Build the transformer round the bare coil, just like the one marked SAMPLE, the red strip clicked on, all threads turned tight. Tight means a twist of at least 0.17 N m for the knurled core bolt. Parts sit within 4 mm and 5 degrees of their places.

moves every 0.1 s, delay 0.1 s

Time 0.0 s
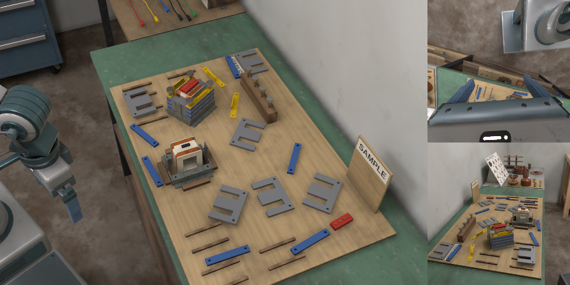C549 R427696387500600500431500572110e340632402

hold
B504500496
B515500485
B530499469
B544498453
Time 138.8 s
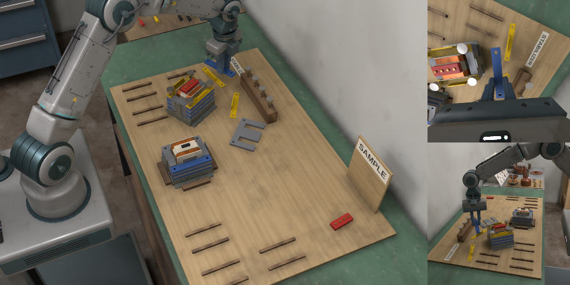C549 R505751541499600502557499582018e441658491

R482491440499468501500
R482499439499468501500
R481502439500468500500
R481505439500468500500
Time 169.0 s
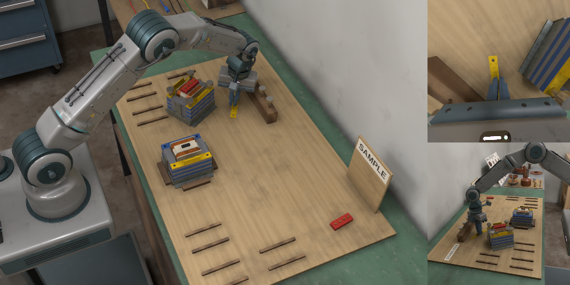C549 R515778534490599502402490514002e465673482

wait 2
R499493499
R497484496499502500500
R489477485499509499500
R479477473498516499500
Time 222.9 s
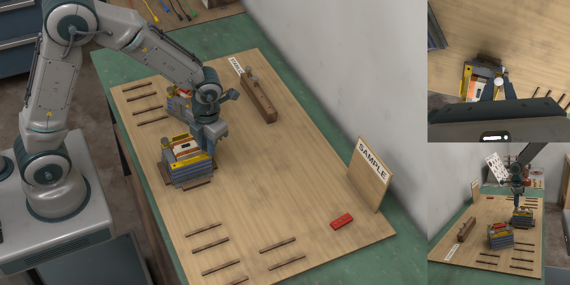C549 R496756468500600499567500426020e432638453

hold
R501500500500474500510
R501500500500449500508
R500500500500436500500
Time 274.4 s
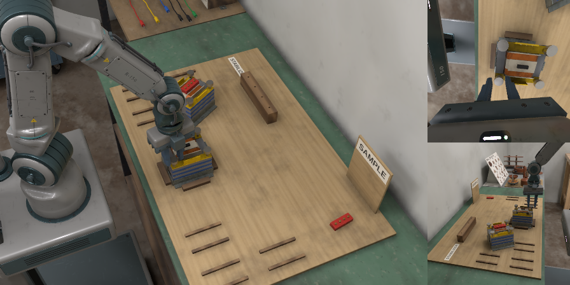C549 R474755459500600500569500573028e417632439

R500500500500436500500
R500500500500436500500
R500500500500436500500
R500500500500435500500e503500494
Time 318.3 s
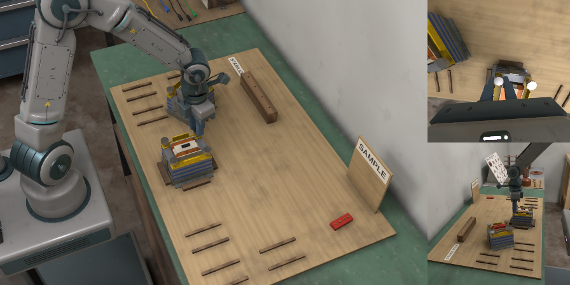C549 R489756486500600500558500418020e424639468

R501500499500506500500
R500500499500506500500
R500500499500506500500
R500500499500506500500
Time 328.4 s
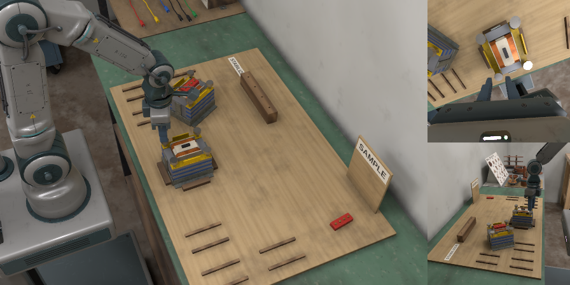C549 R467751477500600500508500400029e412632445

R500511500
R500507500
R500504500500500500471
hold
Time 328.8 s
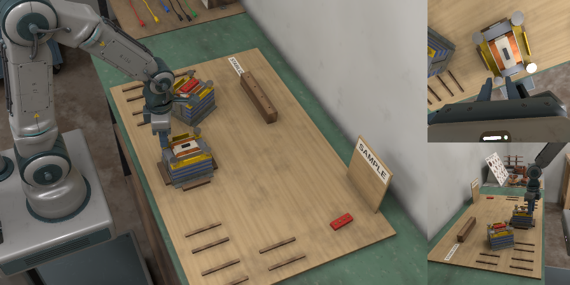C549 R467755477500600500508500400029e415632446

hold
hold
R500500500500504500500
R500500500500525500500
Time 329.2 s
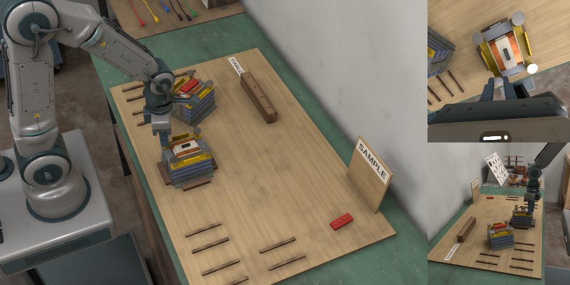C549 R467756477500600500506500400020e415632446

R500500500500548500500
R500500500500561500500
R500500500500564500500
R500500500500565500500
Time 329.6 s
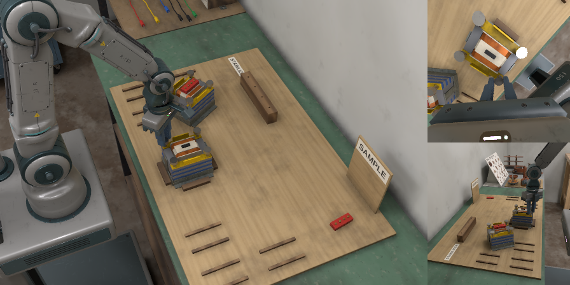C549 R467756477500600500436500423020e414632447

R500500500500565501500
R500500500500564501500
R500500500500564501500
R500500500500564500500
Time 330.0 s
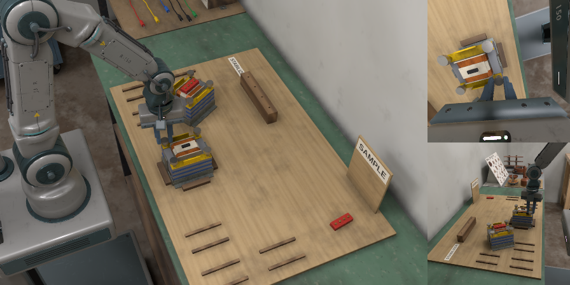C549 R467756477500600500400500502020e414632447

R500500500500565501500
R500500500500565501500
R500500500500564500500
R500500500501564500500
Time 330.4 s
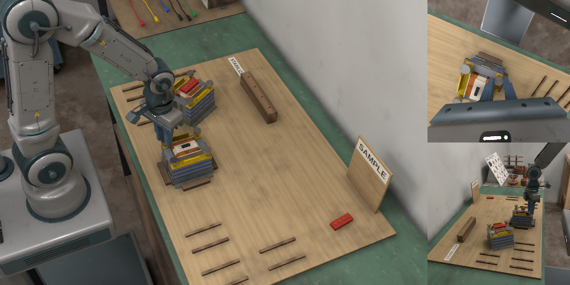C549 R467756477500600500440500580020e414632448

R500500500501564500500
R500501500500565500500
R500501500500565501500
R500501500501564501500
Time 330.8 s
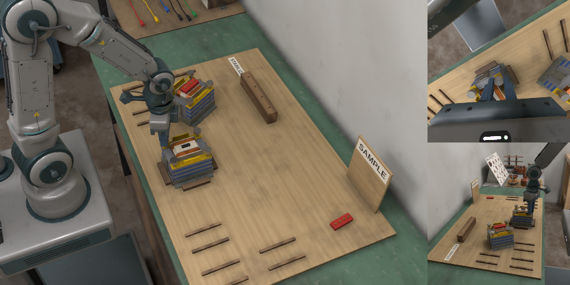C549 R467756477500600500525500597020e414632448

R500501500501563500500
R500501500500559500500
R500501500500555500500
R500501500500552501500
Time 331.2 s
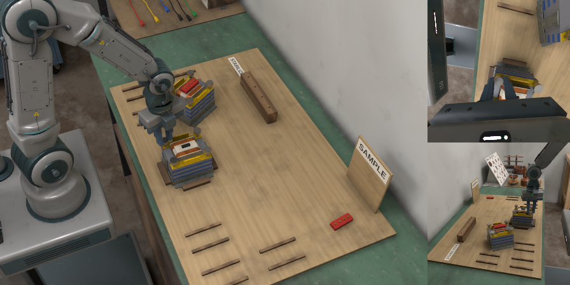C549 R467756477500600500588500548021e414632449

R500500500500551500500
R500500500500551500500
R500500500500547500500
R500500499500532500500
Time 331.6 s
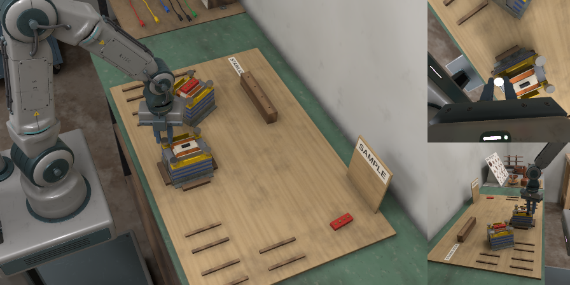C549 R467756477500600500598500481021e414632449

hold
R500500500
hold
hold
R500500500500476500510
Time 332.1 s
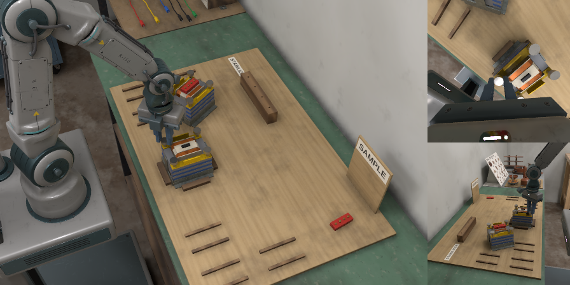C549 R467756477500600500595500470020e413632449

R500500500500451500507
R500500500500437500500
R500500500500440500473
R500500500500461500500
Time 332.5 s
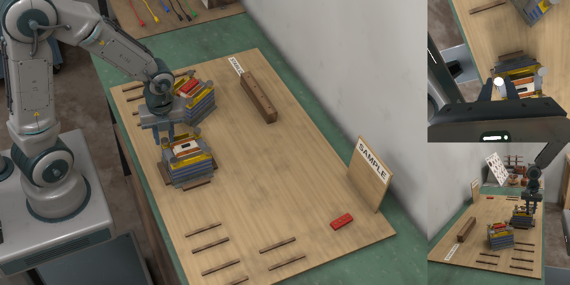C549 R467756477500600500591500542021e414632449

R500500500500484500500
R499500500500497500500
hold
hold
R499500500500505500500
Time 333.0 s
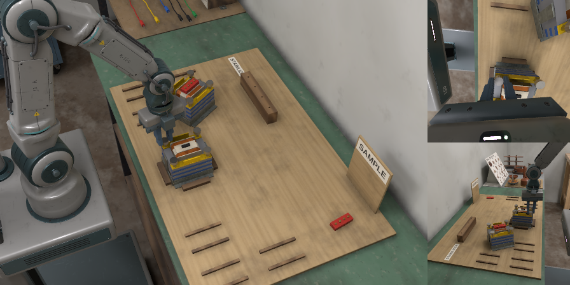C549 R467756477500600500583500555020e414632449

R500500500500511500500
R500500500500515500500
R500500500500499500500
hold
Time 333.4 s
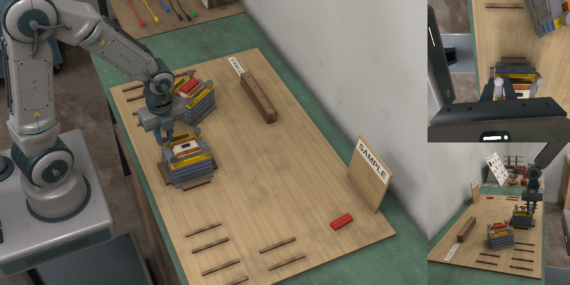C549 R467756477500600500590500544020e414632449

hold
hold
hold
R500500500500507500500
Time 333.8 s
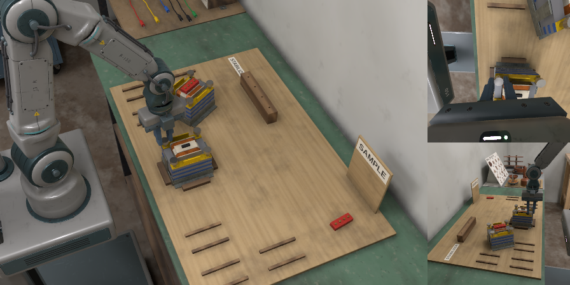C549 R467756477500600500586500551020e414632449

R500500500500515500500
R500500500500519500500
R500500500500519500500
R500500500500519500500
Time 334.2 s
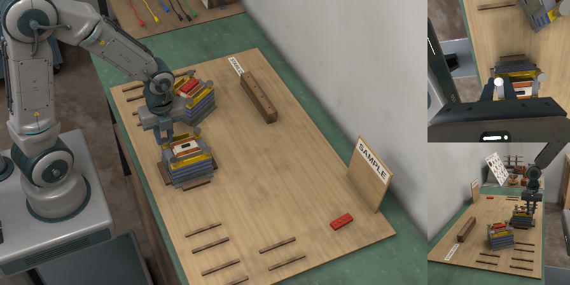C549 R467756477500600500595500531021e414632449

R500500500500519500500
R500500499500519500500
R500500499500518500500
R500500500500512500500
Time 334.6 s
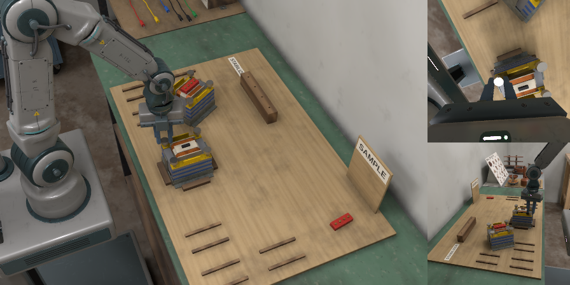C549 R467756477500600500600500506020e414632449

hold
hold
R500500500500501500510
R500500500500501500509
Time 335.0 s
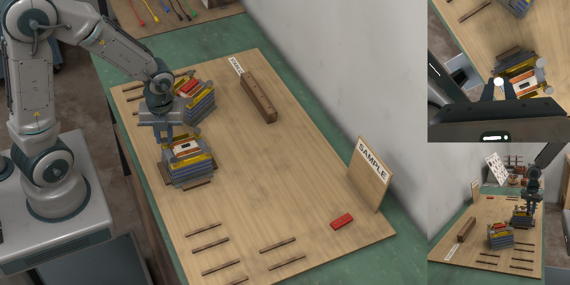C549 R467756477500600499600500501030e414632449

hold
hold
R500499500
R500492500
R502486501500498500500
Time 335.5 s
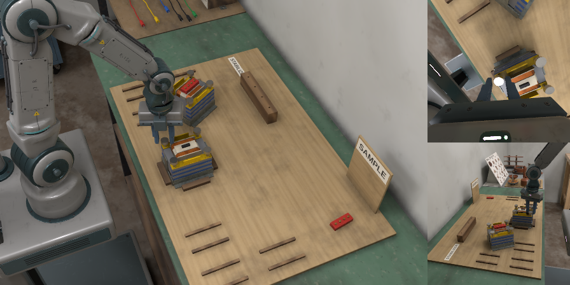C549 R467755477500600499600500501029e413632448

R508484503500491500500
R516488506500483500500
R527493510500471500500
R536497514500461500503
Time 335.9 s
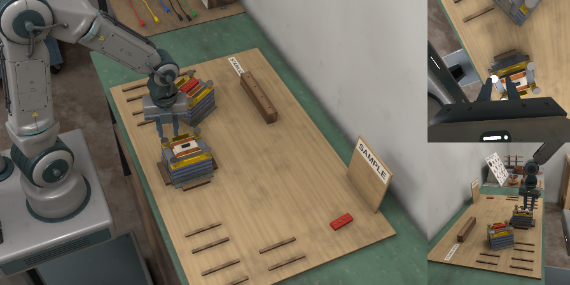C549 R473750479500600499597500523029e414632449

R539500516500457500500
R537500515501460500500
R527500510501470500500
R518500506500480500500
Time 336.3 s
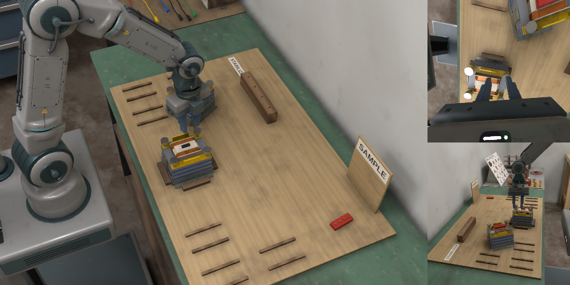C549 R487750485500600500572500570032e424636455

R508500504500490499500
hold
hold
hold
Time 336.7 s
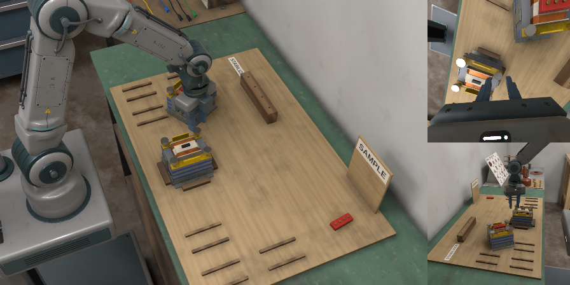C549 R489750486500600500565500576032e426636456

hold
R500507500
R499513500
R499515500
R500511500
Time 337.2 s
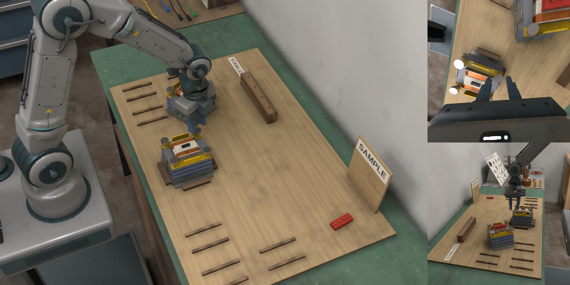C549 R489754486500600500565500576032e428637457

R500507500
hold
R500501500
R500500500500500500468
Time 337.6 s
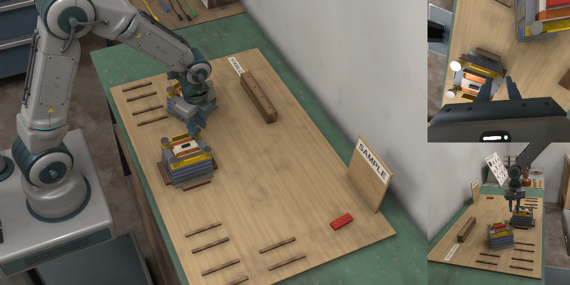C549 R489755486501600500565500576032e429638458

hold
hold
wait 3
R500500500500505500500
R500500500500511500500
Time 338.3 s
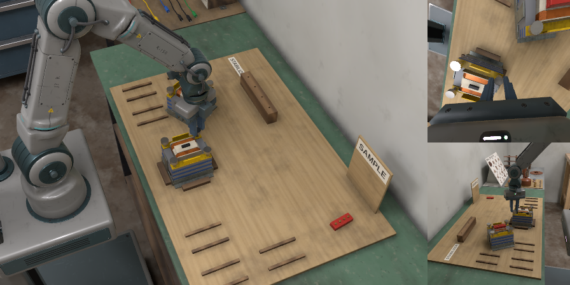C549 R489756486500600500566500576020e429638458

R500500500500515500500
R500500500500515500500
R500500500500511500500
R500500500500507500500
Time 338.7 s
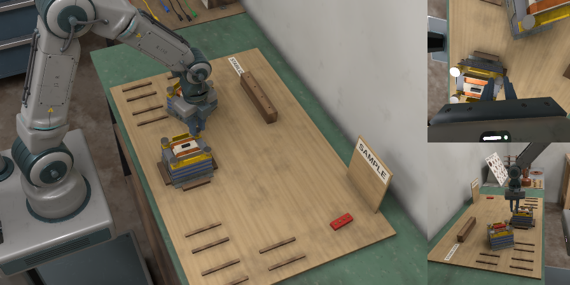C549 R489756486500600500578500562020e429638459

R500500500501506500500
R500500500501505500500
R500500500500505500500
R500500500500506500500
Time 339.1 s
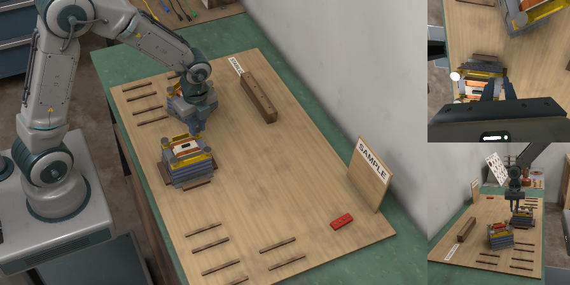C549 R489756486500600500583500556020e429638459

R500500500500509500500
R500500500500512500500
R500500500500514500500
R500500500500514500500
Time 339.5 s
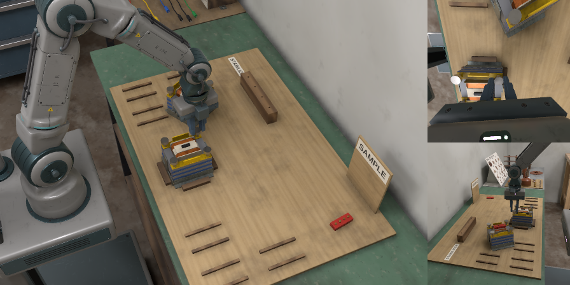C549 R489756486500600500589500545020e428638460

R500500500500496500500
hold
R500500500500493500500
hold
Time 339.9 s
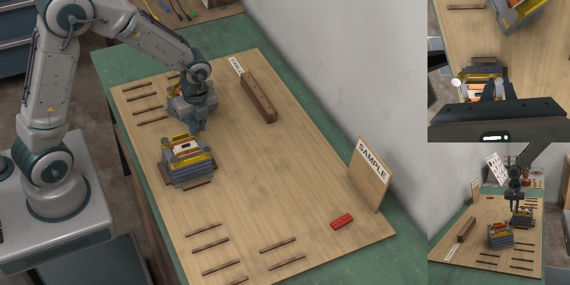C549 R489756486500600500589500545020e428638460

hold
R500500500500507500500
R500500500500514500500
R500500500500519500500
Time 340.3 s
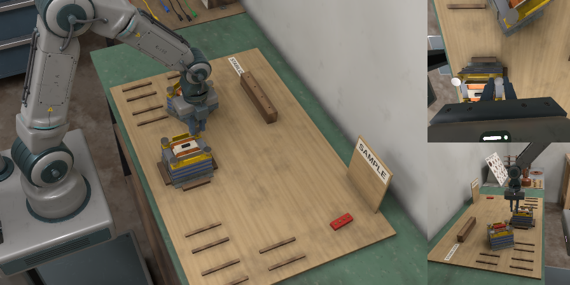C549 R489756486500600500591500541020e428638460

R500500500500519500500
R500500499500519500500
R500500499500519500500
R500500500500520500500
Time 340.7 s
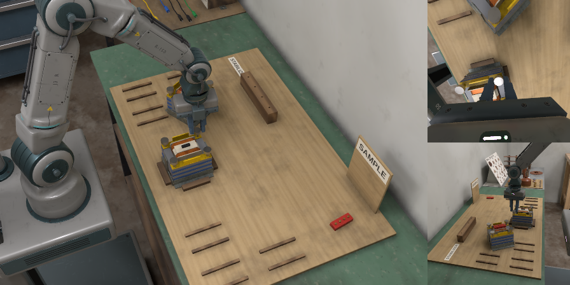C549 R489756486500600500599500517020e428638461

R500500500500518500500
R500500500500512500500
hold
hold
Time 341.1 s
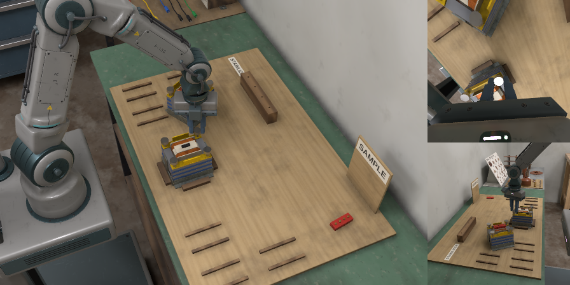C549 R489756486500600500600500496020e427638462

hold
R500500500500500500510
R500500500500500500509
hold
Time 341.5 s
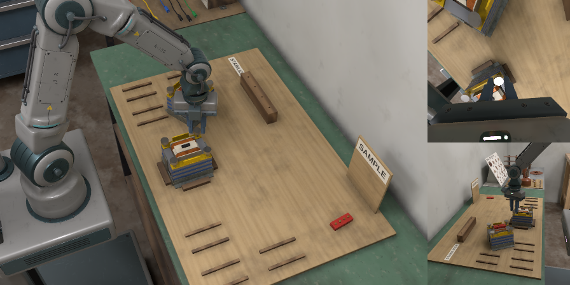C549 R489756486500600500600500496030e427638462

hold
R500495500
R500487499500499500500
R503483493500492500500
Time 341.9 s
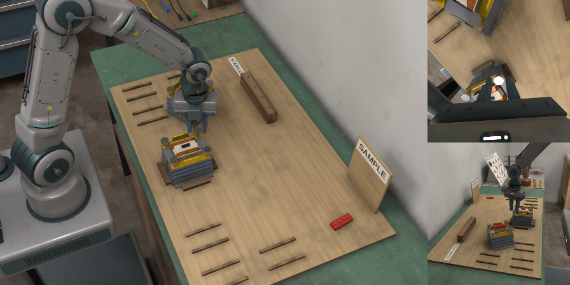C549 R489753486500600500600500496029e426637461

R507486484500481500500
R512493473500468500500
R516497463500458500500
R515499463500459500500
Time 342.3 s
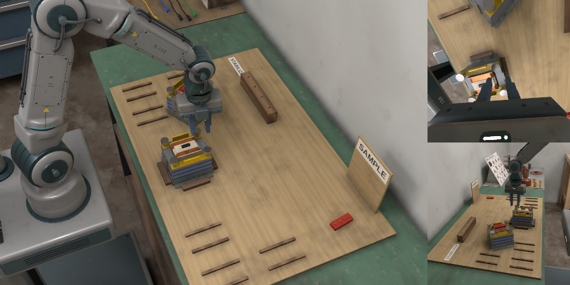C549 R493750476500600500594500535029e426636456

R512500472500468500500
R506500484500481500500
R503500493500492500500
hold
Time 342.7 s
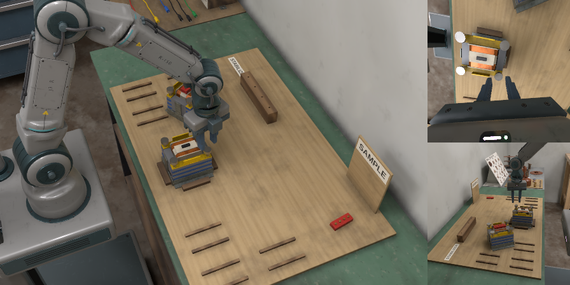C549 R496750468500600500578500563029e428636453

hold
hold
R499507501
R498513502
R499515502
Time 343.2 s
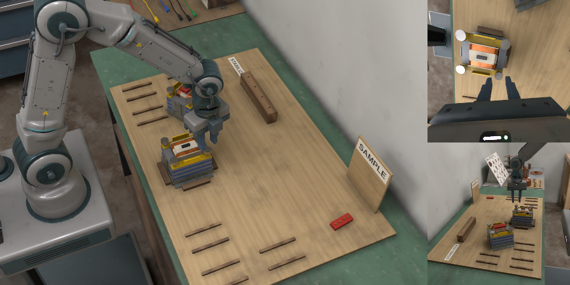C549 R496751468500600500578500562029e430637453

R500511500
R500507499
hold
R500501500
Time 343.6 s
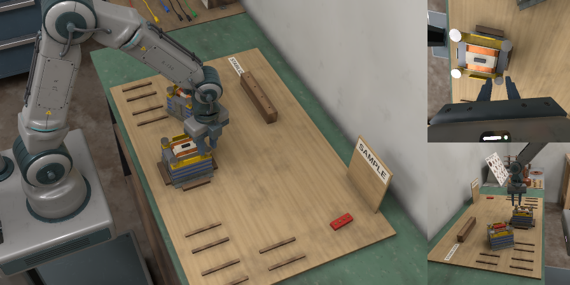C549 R496755468500600500578500562029e432638454

hold
R500500500500500500471
hold
hold
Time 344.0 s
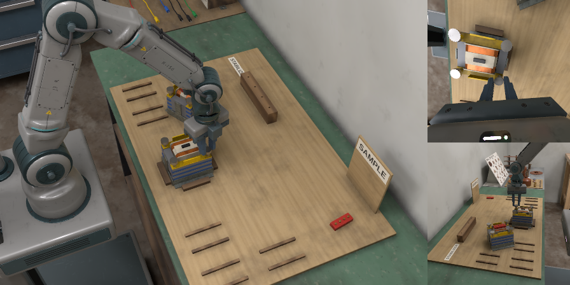C549 R496755468500600500578500562020e432638454

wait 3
R499500500500505500500
R499500500500511500500
R500500500500514500500
R500500500500514500500
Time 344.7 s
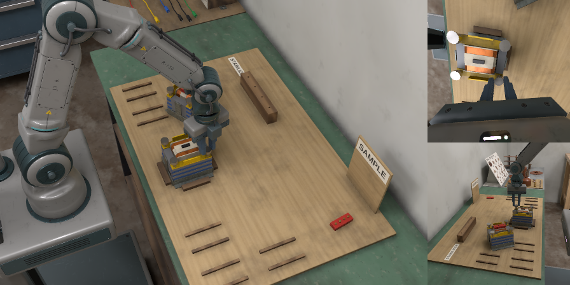C549 R496755468500600500584500555020e431638455

R500500499500511500500
R500500500500508500500
R500500500500506500500
R500500500500505500500
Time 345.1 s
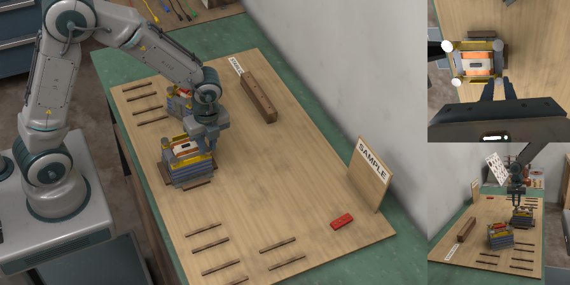C549 R496755468500600500590500543020e431638456

R500500500500505500500
R500500500500499500500
hold
hold
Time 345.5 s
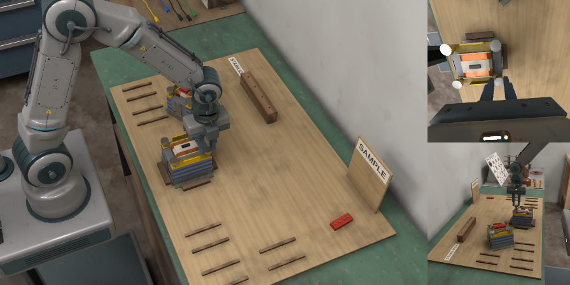C549 R496755468500600500591500541020e431638456

hold
hold
R500500500500506500500
R500500500500514500500
R500500500500519500500
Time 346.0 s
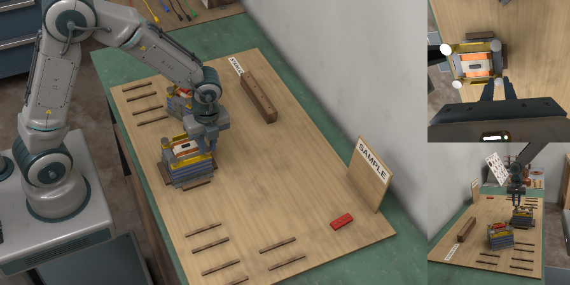C549 R496755468500600500594500535020e431638456

R500500500500520500500
R500500500500519500500
R500500499500519500500
R500500500500519500500
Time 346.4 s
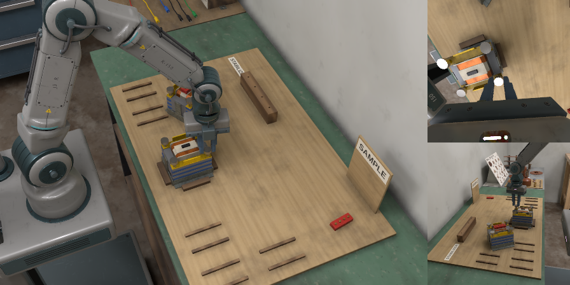C549 R496755468500600500600500509020e431638457

R500500500500518500500
R500500500500512500500
hold
hold
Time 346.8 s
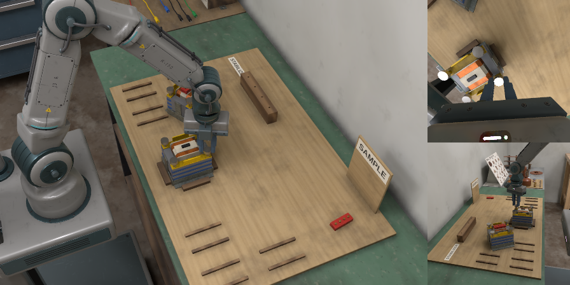C549 R496755469500600500600500492020e431638458

R500500499500500500510
R500500499500500500509
hold
hold
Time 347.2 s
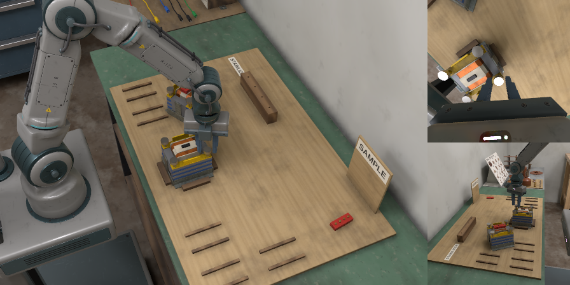C549 R496755468500600500600500492029e431638458

R499498500
R499491500
R496483499500497500500
R486484494500486500500
R473490489500473500503
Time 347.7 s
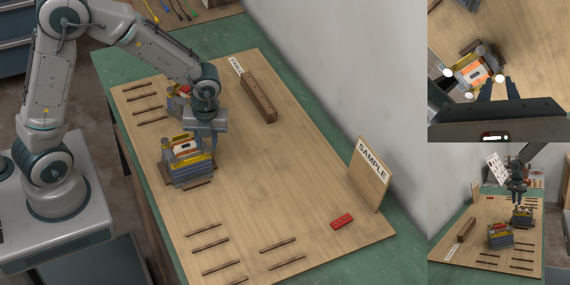C549 R494750467500600500600500499029e426636455

R460496483500461500500
R454498481500455500500
R460500484500462500500
R473500489500474500500
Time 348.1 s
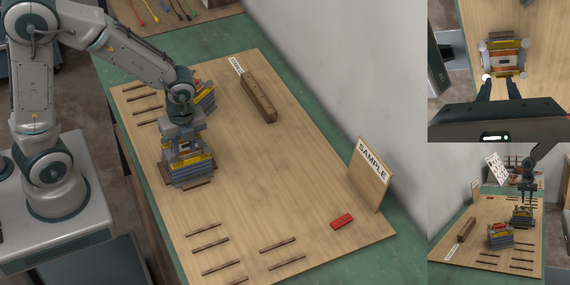C549 R477749461501600500586499551032e413632445

R488500495500487501500
R496500498
hold
hold
